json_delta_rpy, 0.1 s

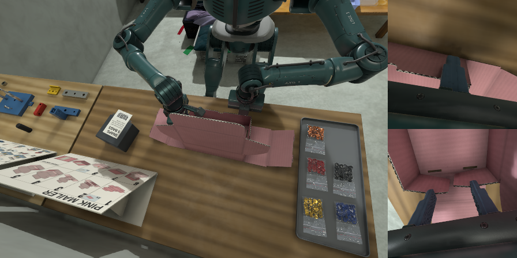R 514 -116 86, -3 1 -100, 99 12 -3, 57. L 425 89 61, 1 0 -100, -1 100 0, 0. Base. Camera 781 97 702, -37 -25 -90, -27 95 -16

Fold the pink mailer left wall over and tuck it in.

{"right": {"position": {"x": -0.5, "y": 0.2, "z": -0.1}, "rotation": {"roll": 0.1, "pitch": -0.2, "yaw": -0.1}}, "left": {"position": {"x": -9.8, "y": 17.3, "z": 3.3}, "rotation": {"roll": -0.5, "pitch": 0.1, "yaw": 0.0}}}
